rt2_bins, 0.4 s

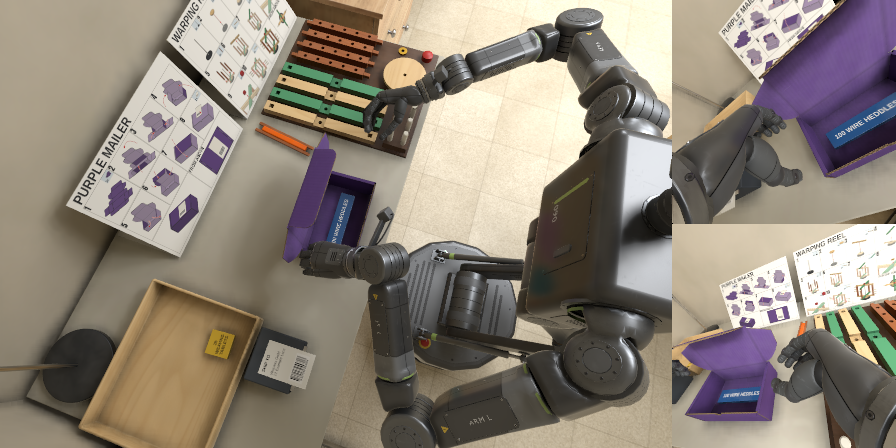R 459 -210 170, 20 82 -54, 97 -23 1, 26, tips 15 27 124, 21 67 125, 4 68 125, -13 68 121, -28 70 109. L 472 135 135, 3 0 -100, -100 -1 -3, 71, tips 15 -4 124, 21 -89 125, 4 -90 125, -12 -90 122, -28 -92 108. Base. Camera 400 316 999, 9 -30 -95, -95 -30 0

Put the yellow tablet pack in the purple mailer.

0 128 128 128 128 128 128 186 128 128 128 128 128 128 128 128 128 128 128 128 128 128 128 169 186 129 127 124 130 67 128 128 128 128 128 128 128 128 128 128 128 128 128 128 128 128 128 128
